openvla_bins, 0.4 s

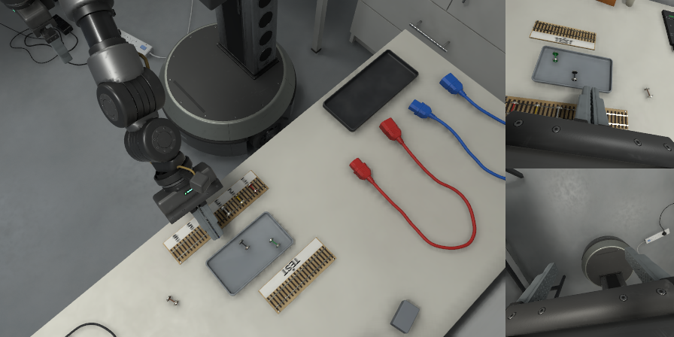R -433 -276 903, 3 38 92, -66 -68 30, 110. L -71 117 786, 45 78 43, -79 57 -22, 2. Camera 822, -3 -38 -92

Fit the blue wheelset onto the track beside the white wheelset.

128 128 128 128 128 128 255 122 119 149 128 124 120 11
